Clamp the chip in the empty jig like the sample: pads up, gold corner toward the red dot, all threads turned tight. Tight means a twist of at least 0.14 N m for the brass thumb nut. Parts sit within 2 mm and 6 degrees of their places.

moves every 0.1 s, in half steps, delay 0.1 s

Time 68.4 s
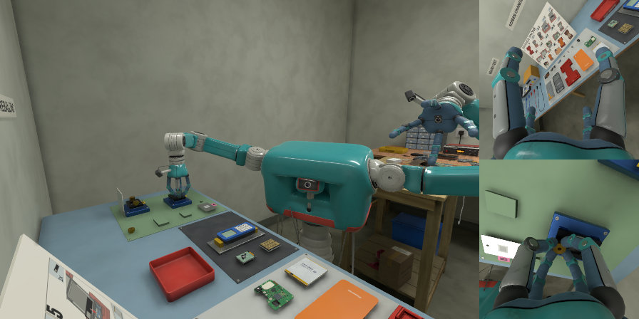C512 R437577481500600500483500599013t500488623i513500622m500514623r487500623e445533551 L609514389429539441439509579126t500573623i573500623m500427623r427500623e691546401

Rt500510495i486500492m500486493r514500493
R500496500499496502500t500503498i495500498m500495498r505500498
R500496500499492502500t500499500i501500500m500501500r499500500
R499496502500486500500t500498500i502500500m500502500r498500500
R499496502500474500500t500497500i503500500m500503500r497500500
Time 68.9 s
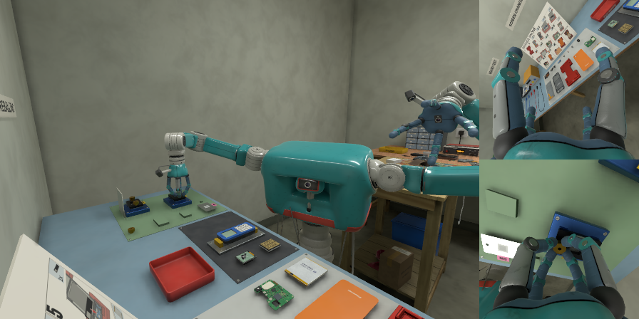C512 R437577481500600500481500598016t500487623i514500623m500515624r486500623e445533551 L609514389429539441439509579126t500573623i573500623m500427623r427500623e691546401

R500496500500438500500t500496500i504500500m500504500r496500500
R500498500500400500500t500495500i504500500r495500499
R502500501501384498500t500496500i504500500e500500500
R501498503501382498500m500502500r498500500
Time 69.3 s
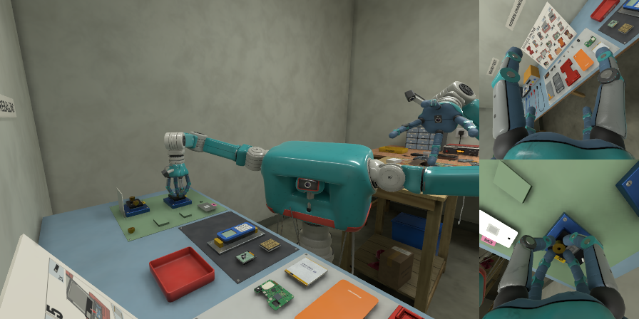C512 R437577480500600500432500573025t500481623i518500623m500519624r481500623e445533551 L609514389429539441439509579126t500573623i573500623m500427623r427500623e691546401

R501496503498380499500
R500498500498380499500t500499500
R500498500500380500500
R502498501500382500500
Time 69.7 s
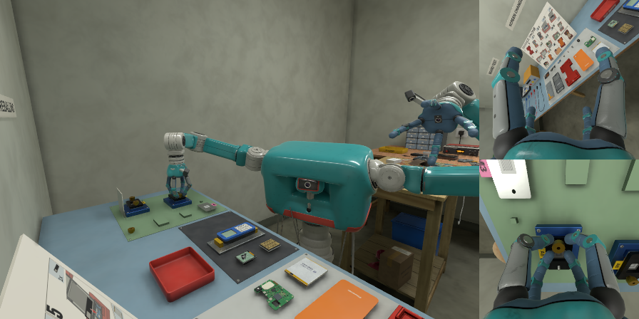C512 R437577480500600500400500492028t500480623i521500623m500521624r479500623e445534551 L609514389429539441439509579126t500573623i573500623m500427623r427500623e691546401

R502496501500380500500e501498503
R502498501500380500500
R500498500500382500500
R500498500500380500500
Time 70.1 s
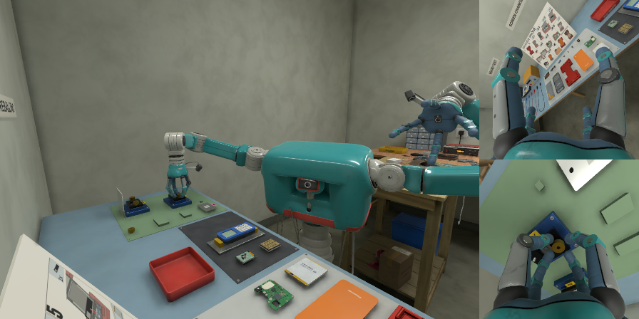C512 R437577480500600500443500418028t500479623i521500623m500521624r479500623e444535551 L609514389429539441439509579126t500573623i573500623m500427623r427500623e691546401

R501498503498380499500
R502496501500380500500
R500496500500382500500e500500500
R500498500500382500500
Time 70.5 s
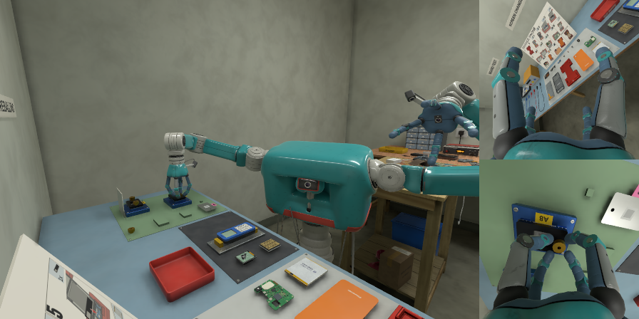C512 R437577480500600500529500404028t500479623i521500623m500521624r479500623e444535551 L609514389429539441439509579126t500573623i573500623m500427623r427500623e691546401

R501498503500380500500
R502498501500380500500
R500498500500380500500
R500498500500380500500e500500500
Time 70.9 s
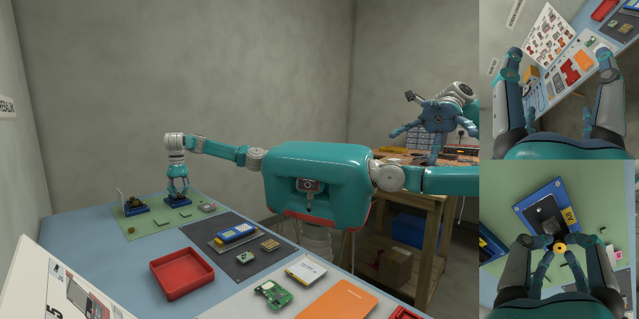C512 R437577481500600500588500453028t500479623i521500623m500521624r479500623e444536551 L609514389429539441439509579126t500573623i573500623m500427623r427500623e691546401

R502498501500382500500
R502496501500382500500
R501498503500380500500
R499498502498380499500
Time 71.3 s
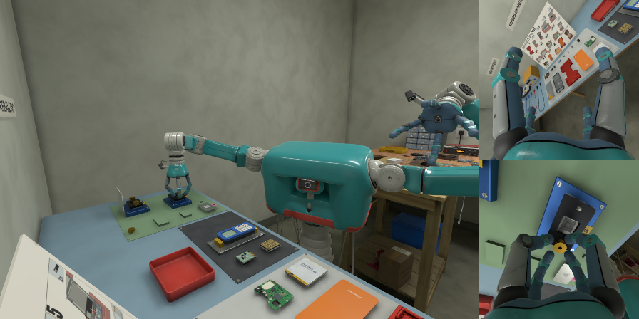C512 R437577480500600500587500549028t500479623i521500623m500521624r479500623e444537551 L609514389429539441439509579126t500573623i573500623m500427623r427500623e691546401

R502496501498380499500
R502496501500388500500e500498500
R500498500500430500500
R500498500500476500500
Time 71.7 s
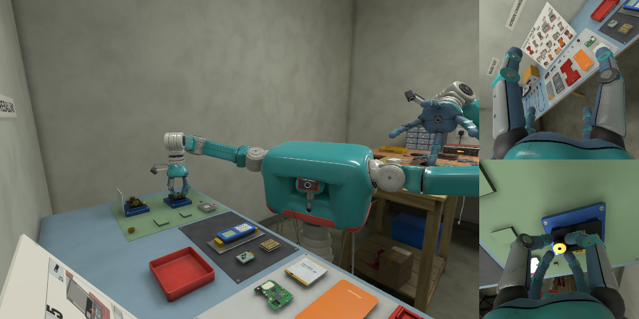C512 R437577481500600500529500596028t500479623i521500623m500521624r479500623e444538551 L609514389429539441439509579126t500573623i573500623m500427623r427500623e691546401

R502498501500496500500
hold
Rt500504500i496500500m500495499r504500500
R499498502500504500500m500494499r505500500
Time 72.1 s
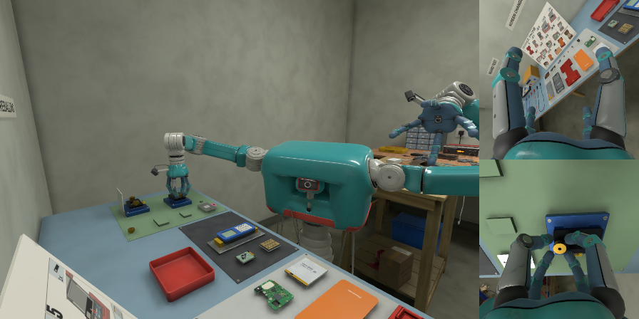C512 R437577480500600500518500598028t500479623i521500623m500521624r479500623e444537551 L609514389429539441439509579126t500573623i573500623m500427623r427500623e691546401

R499498502500508500500t500504500i496500500m500494500r505500500
R500498500500514500500t500504500i495500500m500495500r505500500
R502496501500526500500t500504500m500501500r505500500
R500498500500562500500t500504500i495500500r500500499
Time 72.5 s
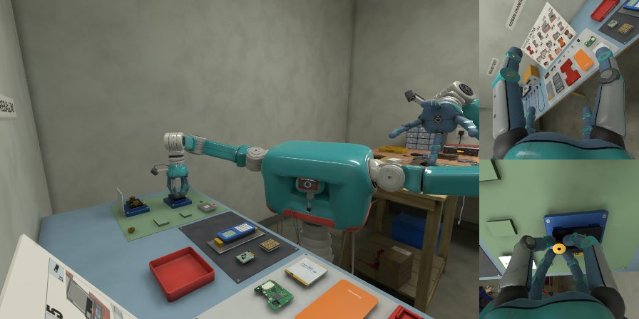C512 R437577481500600500527500596018t500485623i516500623m500516624r484500624e444537551 L609514389429539441439509579126t500573623i573500623m500427623r427500623e691546401

R500498500500598500500t500501500i499500500m500497499r503500499
R502498501500616500500t500505497i491500495m500489495r510500495
R502496501502618501500t500509495i485500491m500482492r517500492
R502496501502620501500t500508495m500485493r515500493
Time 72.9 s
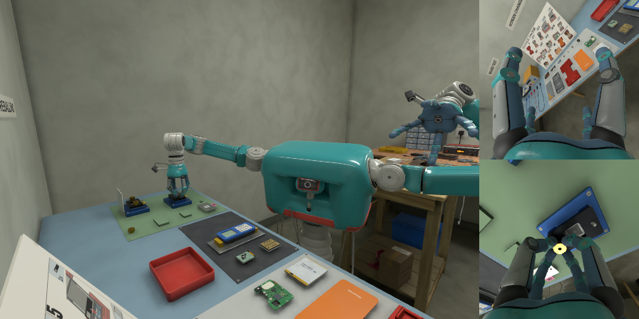C512 R437577481501600500584500554015t500487623i514500623m500515623r486500623e444537551 L609514389429539441439509579126t500573623i573500623m500427623r427500623e691546401

R500496500499620502500i486500493e503490499
R500496500499620502500t500508496i486500492
R502496501500620500500i485500491m500485492r515500492
R500496500500620500500t500510495i483500490m500483491r516500491
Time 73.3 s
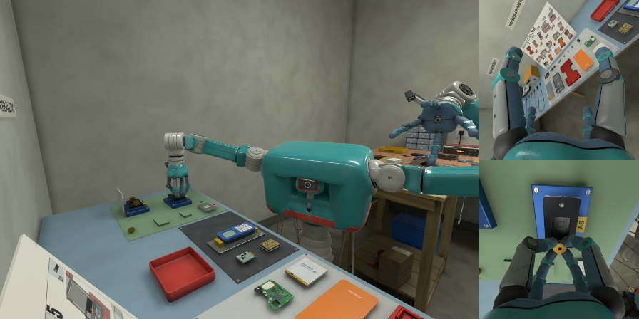C512 R437577481500600500595500469014t500487622i514500623m500514623r487500623e444536551 L609514389429539441439509579126t500573623i573500623m500427623r427500623e691546401

R501496498500620500500t500511494i481500489m500481490r518500490
R501496498500620500500
R501496498500618500500e501494498
R501496498500618500500i481499489
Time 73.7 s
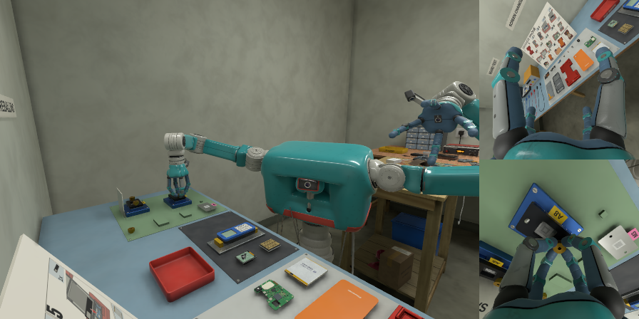C512 R437577481500600500545500411013t500487622i514500623m500514623r487500623e444536551 L609514389429539441439509579126t500573623i573500623m500427623r427500623e691546401

R501496498500620500500
R501496498500620500500
R501496498500620500500
R499496497500620500500t500512493i481499489m501482490r518499489
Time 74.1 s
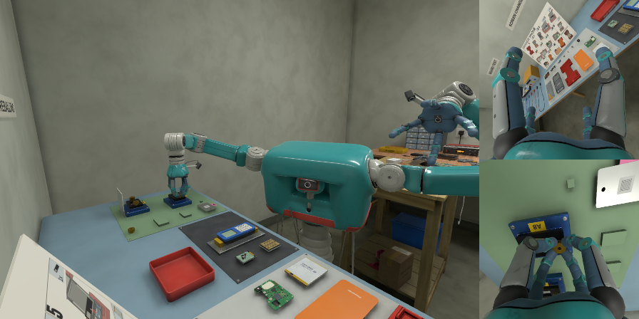C512 R437577481500600500449500414013t500487622i514500623m500514623r487500623e444535551 L609514389429539441439509579126t500573623i573500623m500427623r427500623e691546401

R499496497500620500500i481499489m501482490r518499489e502494501
R499496497499620502500i481499489m501482490r518499489
R498496499499620502500i482498489m501482490r518498489
R498496499500620500500i482498489m501482490r519498489
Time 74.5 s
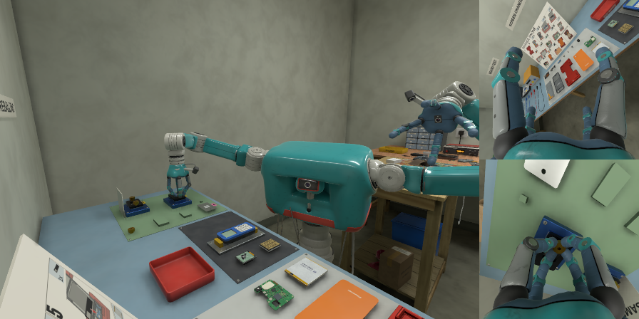C512 R437577481500600500401500486013t500487622i513500622m500514623r487500623e445534552 L609514389429539441439509579126t500573623i573500623m500427623r427500623e691546401

R498496499500620500500i482498489r519498489
R498496499500620500500i482498489r519498489e501494498
R498496499499620502500i482498489m501482489r519498489
R498496499499620502500i482498489m501482489r519498489
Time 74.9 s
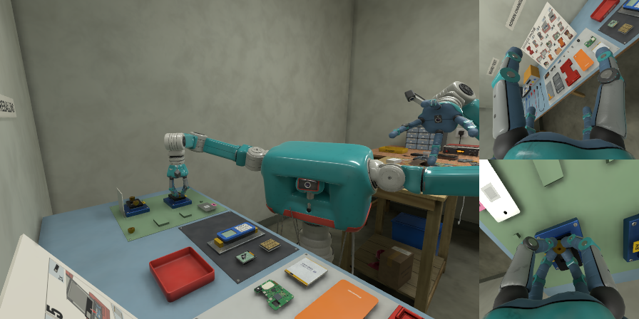C512 R437577481500600500427500568013t500487622i513500622m500514623r487500623e445533552 L609514389429539441439509579126t500573623i573500623m500427623r427500623e691546401

R498496499500612500500i482498489m501482489r519498489
R498494499500572500500i482498489m501481489r519498489
Rt500511494i482497489m501481489r519497489
Ri482497489m501481489r519497489
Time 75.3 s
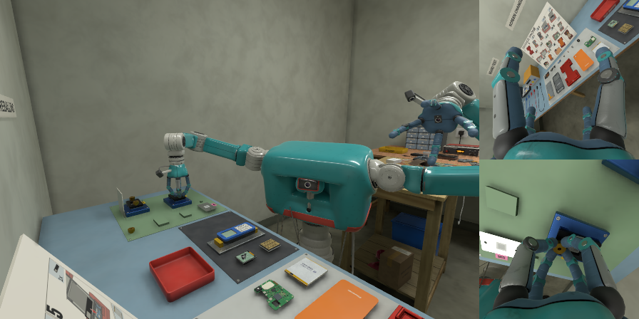C512 R437577481501600500483500599013t500487622i513500622m500514623r487500623e445533551 L609514389429539441439509579126t500573623i573500623m500427623r427500623e691546401

Ri482497489m501481489r519497489
Rt500508495i486498492m501485492r514498492
R500496500499498502500t500503499i495499498m500495498r505499498
R500496500499494502500t500499500i501500500m500501500r499500500
R500496500500484500500t500498500i502500500m500502500r498500500
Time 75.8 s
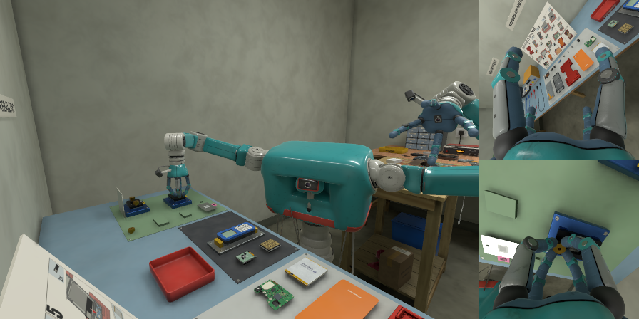C512 R437577481500600500482500598016t500487623i514500623m500515623r486500623e445533552 L609514389429539441439509579126t500573623i573500623m500427623r427500623e691546401

R499496502500472500500t500497500i503500500m500503500r497500500
R499496502500438500500t500496500i504500500m500503500r496500500
R499498502500402500500t500496500i504500500m500504499r495500499e500500500
R500498500500384500500t500496501m500503500r496500500
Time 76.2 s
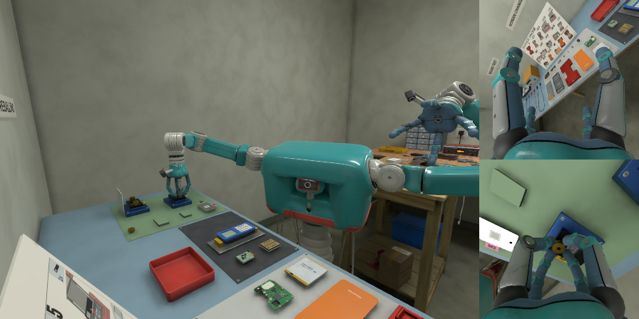C512 R437577481500600500449500586022t500483622i517500623m500518623r482500623e445533552 L609514389429539441439509579126t500573623i573500623m500427623r427500623e691546401

R502498501500380500500i503500500
R502498501501380498500
R502498501501382498500t500499500e500500500
R502498501500382500500
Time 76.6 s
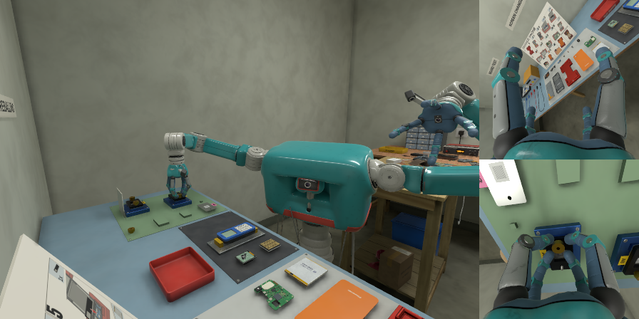C512 R437577480500600500401500515027t500480623i520500623m500520623r479500623e445534551 L609514389429539441439509579126t500573623i573500623m500427623r427500623e691546401

R501496503498380499500
R499496502498380499500
R500498500500380500500
R502498501500380500500
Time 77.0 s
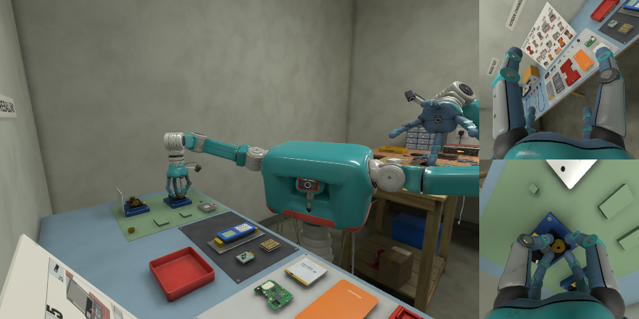C512 R437577480500600500435500424028t500480623i521500623m500520623r479500623e444535551 L609514389429539441439509579126t500573623i573500623m500427623r427500623e691546401

R502498501500382500500e500500500
R500498500500382500500
R500496500500380500500
R500498500500380500500
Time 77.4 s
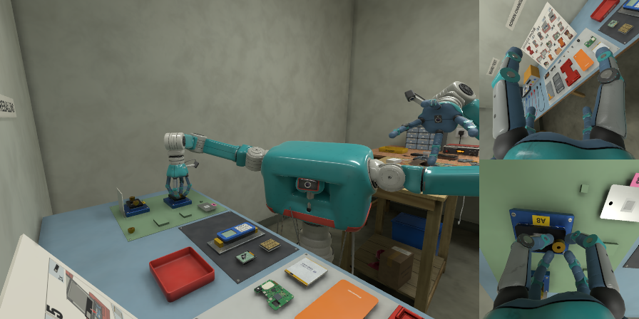C512 R437577480500600500518500402028t500480623i521500623m500520623r479500623e444535551 L609514389429539441439509579126t500573623i573500623m500427623r427500623e691546401

R502498501500382500500
R502498501500382500500e501500503
R501498503500380500500
R499496502500380500500
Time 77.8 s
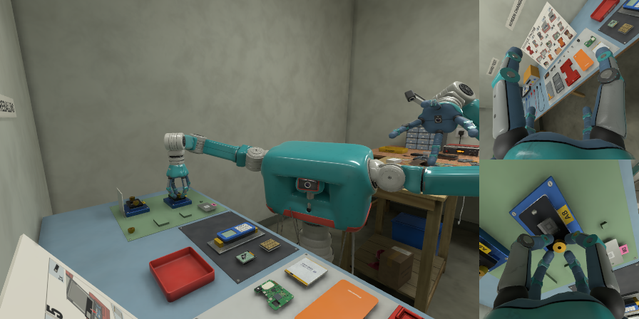C512 R437577480500600500588500452028t500480623i521500623m500520623r479500623e444536551 L609514389429539441439508579126t500573623i573500623m500427623r427500623e691546401

R500496500500380500500
R502498501498380499500
R502498501498380499500e501500503
R502498501500380500500
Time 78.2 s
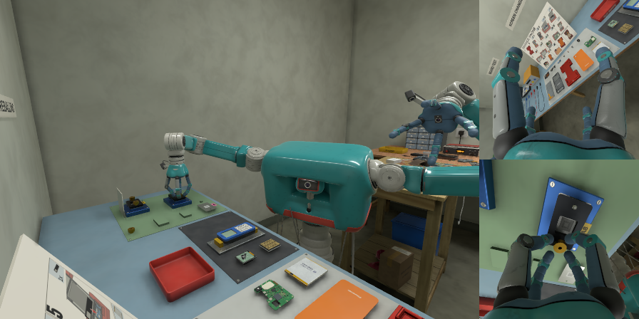C512 R437577481500600499592500539028t500480623i521500623m500520623r479500623e444537551 L609514389429539441439509579126t500573623i573500623m500427623r427500623e691546401

R500498500500382500500
R500498500500380500500
R499496502500388500500e500500500
R501496503500430500500
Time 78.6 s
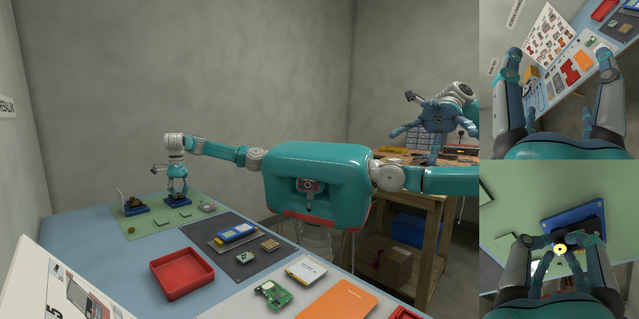C512 R437577480500600500538500592028t500480623i521500623m500520623r479500623e444538551 L609514389429539441439509579126t500573623i573500623m500427623r427500623e691546401

hold
R502498501
hold
Rt500504500i496500500m500496500r504500500
R500498500500502500500t500505500m500495500r505500500
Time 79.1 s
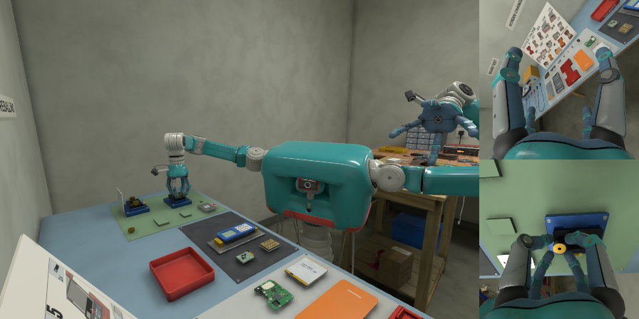C512 R437577481500600500519500598028t500480623i521500623m500520623r479500623e444537551 L609514389429539441439508579126t500573623i573500623m500427623r427500623e691546401

R500498500500506500500t500505500i496500500m500495500r505500500
R502496501500514500500t500505500i495500500m500495500r506500500
R502496501500526500500t500505500m500499500r506500500
R500498500500558500500t500505500i495500500r506500499
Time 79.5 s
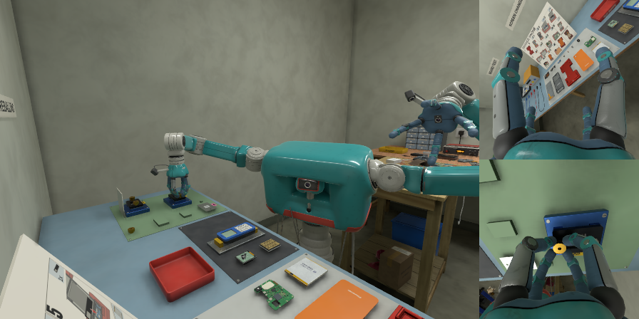C512 R437577480500600500530500595017t500486624i516500623m500516624r485500624e444537551 L609514389429539441439509579126t500573623i573500623m500427623r427500623e691546401

R499498502500590500500t500504498i494500498m500492497r507500497
R501498503500604500500t500510494i484500491m500480490r517500490
R501498503500608500500t500517489i475500483m500471482r526500482
R502496501502608501500t500519487i473500481m500471480r527500480
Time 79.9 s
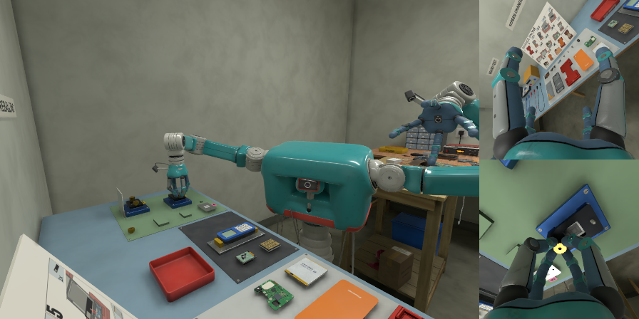C512 R437577481501600500586500551013t500488623i514500623m500514623r487500623e444537551 L609514389429539441439509579126t500573623i573500623m500427623r427500623e691546401

R502496501502608501500t500518488e502492501
R502496501499608502500i474500482r526500481
R502494501499608502500r526500482
R502496501500608500500m500473481
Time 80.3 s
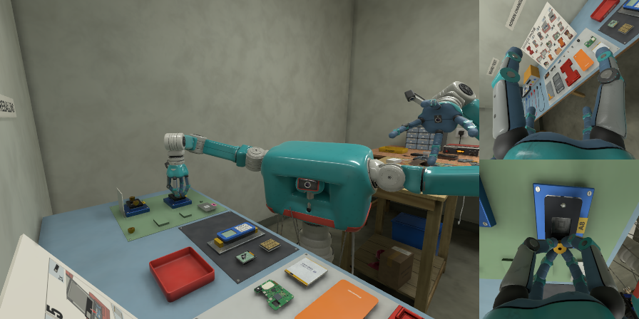C512 R437577481500600500596500473012t500488622i514500622m500514623r488500623e444536551 L609514389429539441439509579126t500573623i573500623m500427623r427500623e691546401

R503496499500608500500
R503494499500608500500
R501494498500608500500e501494498
R501494498500608500500
